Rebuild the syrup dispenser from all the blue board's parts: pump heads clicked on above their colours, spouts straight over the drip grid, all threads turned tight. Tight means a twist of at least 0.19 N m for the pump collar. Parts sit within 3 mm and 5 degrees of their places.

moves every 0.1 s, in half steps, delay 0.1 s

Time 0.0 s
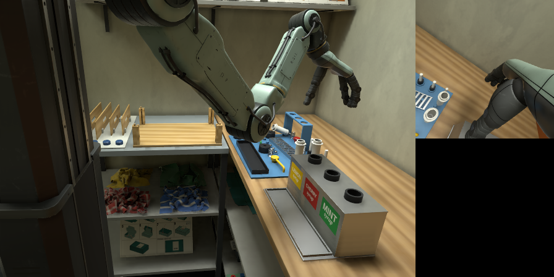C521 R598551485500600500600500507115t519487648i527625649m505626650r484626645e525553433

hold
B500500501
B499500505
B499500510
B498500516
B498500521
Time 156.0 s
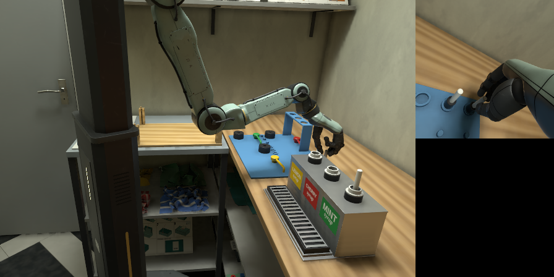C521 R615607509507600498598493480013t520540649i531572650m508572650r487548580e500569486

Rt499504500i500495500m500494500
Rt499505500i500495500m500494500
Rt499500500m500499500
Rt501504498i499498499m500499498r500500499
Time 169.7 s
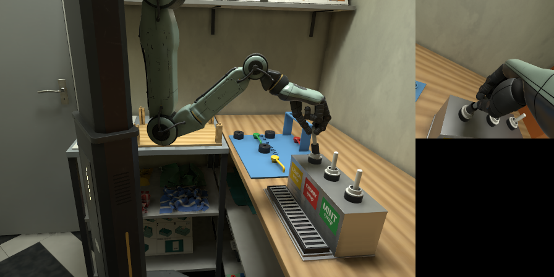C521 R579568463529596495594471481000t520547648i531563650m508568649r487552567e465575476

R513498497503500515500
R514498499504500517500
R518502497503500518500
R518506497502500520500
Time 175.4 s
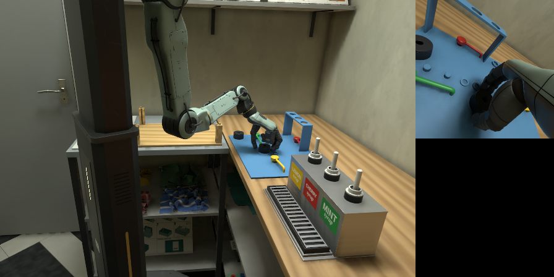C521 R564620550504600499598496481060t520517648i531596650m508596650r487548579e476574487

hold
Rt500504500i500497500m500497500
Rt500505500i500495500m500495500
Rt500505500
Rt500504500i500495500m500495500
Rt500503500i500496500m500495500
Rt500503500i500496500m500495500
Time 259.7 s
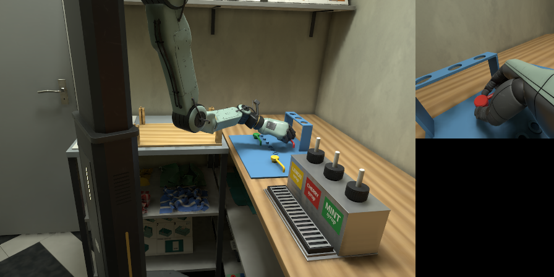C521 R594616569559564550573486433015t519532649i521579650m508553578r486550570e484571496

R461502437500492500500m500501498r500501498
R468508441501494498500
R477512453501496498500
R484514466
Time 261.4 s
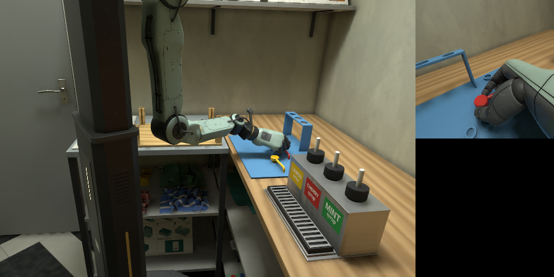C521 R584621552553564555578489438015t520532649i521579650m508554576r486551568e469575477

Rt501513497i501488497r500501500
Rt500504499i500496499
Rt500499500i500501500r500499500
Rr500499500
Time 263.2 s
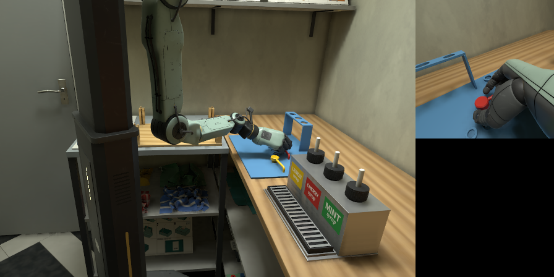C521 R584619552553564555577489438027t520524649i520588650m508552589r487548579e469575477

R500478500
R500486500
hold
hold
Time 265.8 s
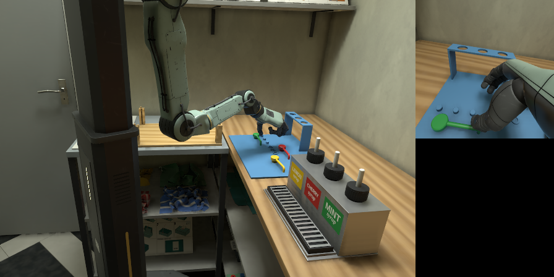C521 R573611570509589544600491496062t519515649i530597650m508595650r487548579e475574483

R473496558458440497500t500509500i500495500m500495500
R468496561459440493500t500502500i500495500m500497500
R464498563462442490500t500502500
R466500557470450489500t500501500i500497500
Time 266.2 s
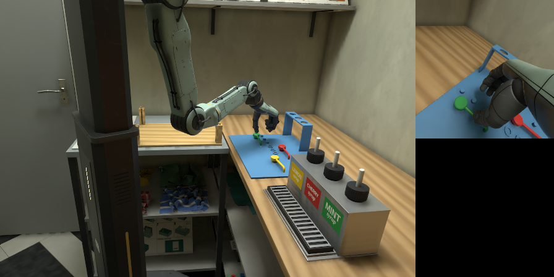C521 R566611582500599516591493542046t519523649i530589650m508588650r487548579e483572492

R473500545481464492500t501508499i500495499m500496499r500500498
R483500527489480494500t500500499i501500500m500499500r500500501
Rt499500500r500500501
R499498502t499497500i500502500
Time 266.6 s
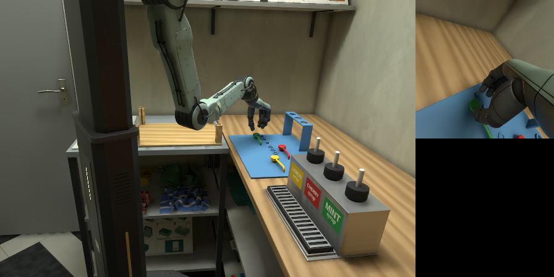C521 R561611590504600502578495562040t520527648i531585650m508586649r487548579e486570499

Rt500499501m500501500
R500500500
R500512500
R500530500
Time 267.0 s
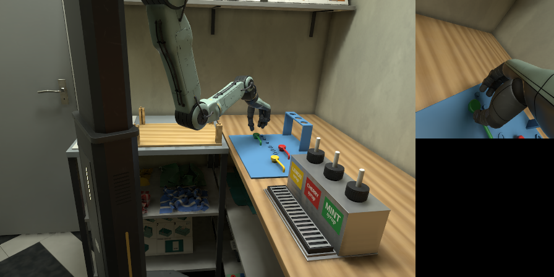C521 R561611590504600503578495562043t519525649i530587650m508587650r487549580e486570499

R500538500
R500534500
R500528500
R498522499
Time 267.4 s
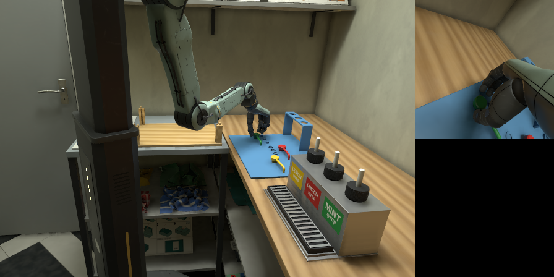C521 R561618590504600503578495562043t519525649i530587650m508587650r487549580e485570499

R498514499
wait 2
Rt500501500i500501500
Rt500505500i500497500m500497500
Rt500506500i500496500m500495500
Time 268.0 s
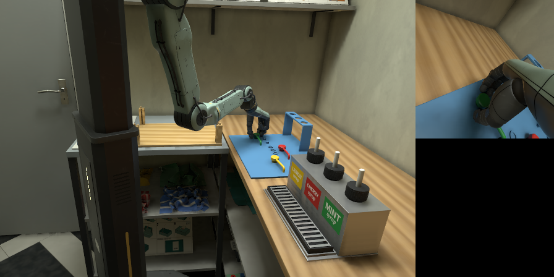C521 R561621590504600503578495562043t519525649i530587650m508587650r487549580e485571498

Rt500506500
Rt500505500i500496500m500495500
Rt500505500i500496500m500495500
Rt500505500i500496500m500495500
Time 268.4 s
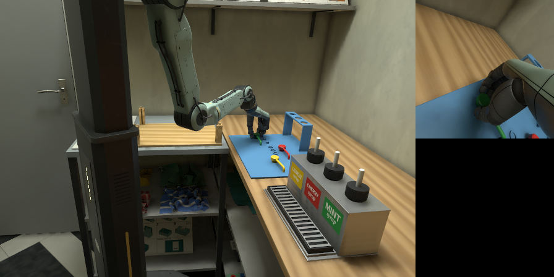C521 R561621590504600503578495562032t520532649i530583650m508582650r487549580e485571498

Rt500500499i500496500m500501500
Rt500502499i500501500m500499499
Rt500509497i500498499m500495498r500500498
Rt501517496i499495498m500492497r500500496
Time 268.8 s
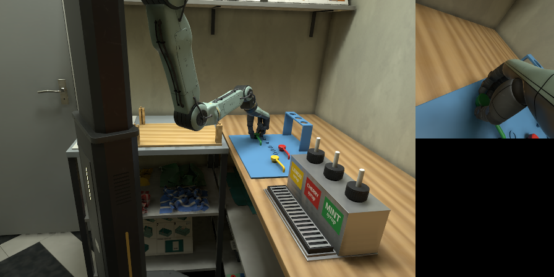C521 R561621590504600503578495562029t520532649i531580650m508581650r487549580e485571498

Rt501515497m500493498
Ri499494499r500500496
R500490500m500493498r500500497
R500474500r500500497
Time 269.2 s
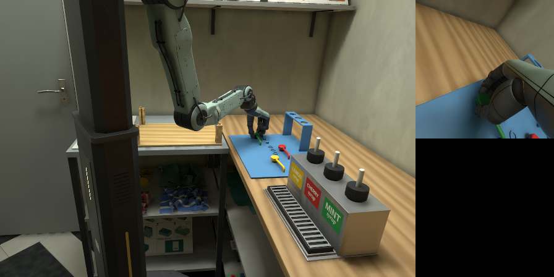C521 R561621590504600503578495562026t520535649i530580649m508580650r487549576e485571498

R503460490r500501497
R506450474500502500500
R508444449499506502500t501514496m499492497r500501497
R513444428499512502500t501516495i499493498m499491497r500501497
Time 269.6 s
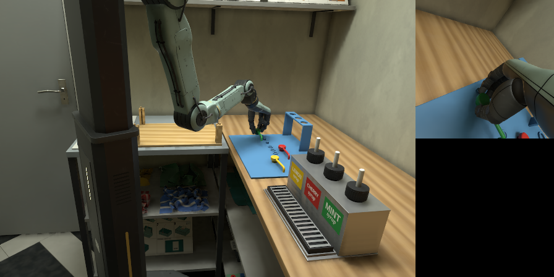C521 R562613587504600503579495562026t520535649i530580650m508580650r487549572e485571497

R516446415500518500500t501518495i499492498m499490497r500501497
R516450407499520502500i499491498r500501497
R516454405499520502500r500501498
R516458405499522502500r500501499
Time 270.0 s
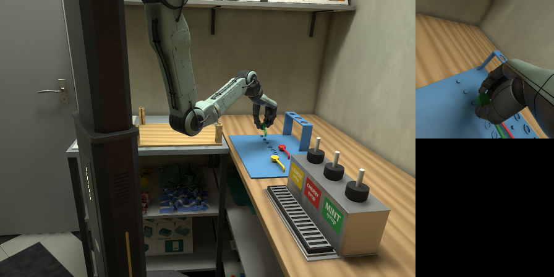C521 R565601569504600503585495552025t520535648i530580650m508580650r486551569e481573490

R516460405497524500500
R517460403497526500500
R517462400497526500500
R517462400497528500500
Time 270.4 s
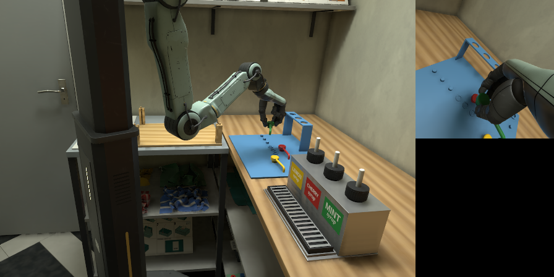C521 R568592548504600503593495536025t520535649i531579650m508580650r486552567e478574484

R516464402497528500500
R517466403497528500500
R519466402497530500500
R518466399499530502500
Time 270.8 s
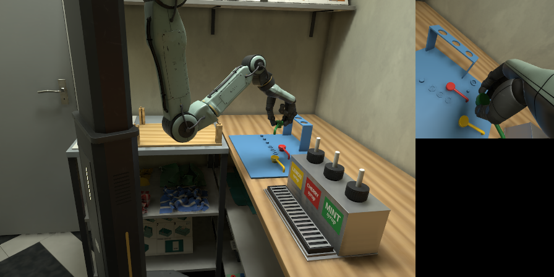C521 R572583526505600502599495516025t520535649i531579650m508580650r486552568e477574481

R518466399499530502500
R517468400497530500500
R517470400497530500500
R518470399497530500500
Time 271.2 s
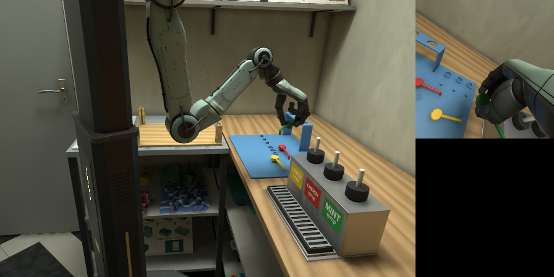C521 R576576504504600501600496494025t520535649i531579650m508580650r486552568e479574480

R518470399497532500500
R518470399497532500500
R518472399497530500500
R520474397497528500500
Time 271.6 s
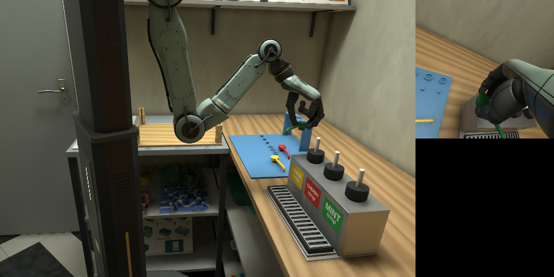C521 R579570482504600500596496471025t520535649i531579650m508580650r486552568e485573478

R520476397497528500500
R518476396498530499500
R518476396498528499500
R517478397497526500500
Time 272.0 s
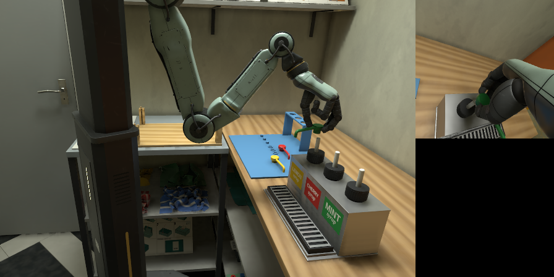C521 R583564459504600499587496451025t520535649i531579650m508580650r486552568e494571474

R518480396497526500500
R518484396497526500500
R518486396497524500500
R519490394497522500500
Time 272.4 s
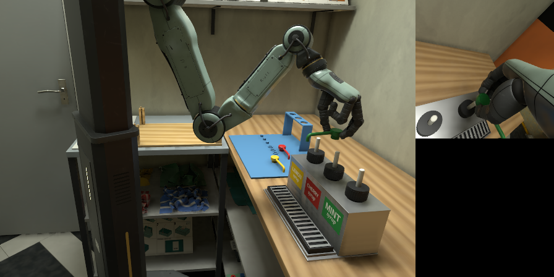C521 R587560437503600498576496435025t520535649i531579650m508580650r486552568e503568467

R517498400498518499500
R515508412498516499500
R510518434498514499500
R506526458497510500500
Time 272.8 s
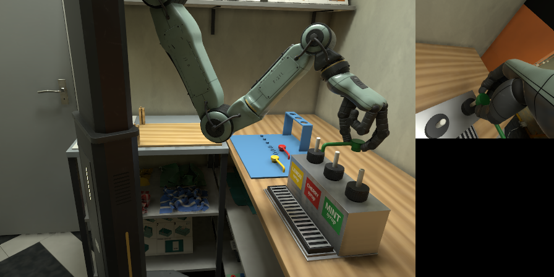C521 R591560415503600497566496425025t520535649i531579650m508580650r486552568e509564459

R504522480
R502510494498502499500
hold
R500500500498500499500
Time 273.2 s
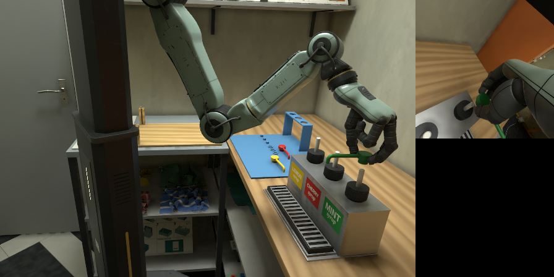C521 R592564409502600497563496422025t520535649i531579650m508580650r486552568e508564458

hold
hold
R503506503501498498500t501527491i498486496m500485494
R506518505503492497500t502530489i498485495m500484493
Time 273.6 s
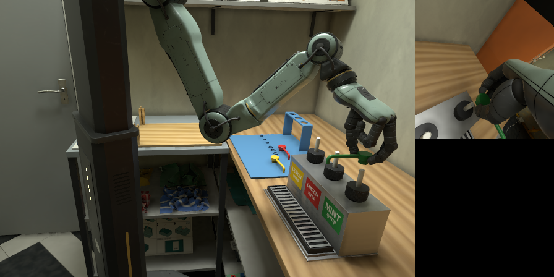C521 R592564409503600496563495422025t520535649i531579650m508580650r486552568e508564458

R506524505501492498500t502531489i498484495m500483493
R505520504501494498500
R502514501
R500514500
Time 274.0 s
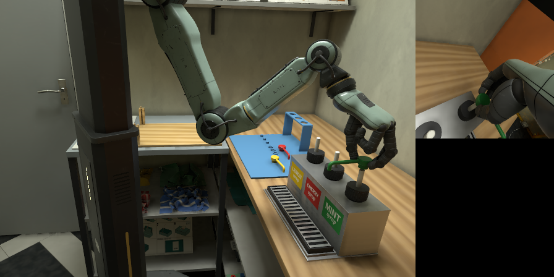C521 R593568410504600498567496426024t519535649i531578649m508579650r486552568e505566458

R500516500502500501500
R500518500500500503500
R501522498
R503526500
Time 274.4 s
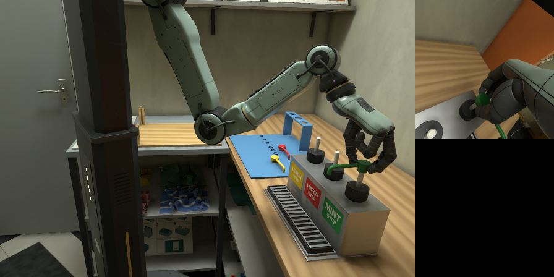C521 R593571410504600498567496426024t519535649i531578649m509579649r486552568e504566459

R500526500
hold
hold
R501506498t503530490i498487496m499485495
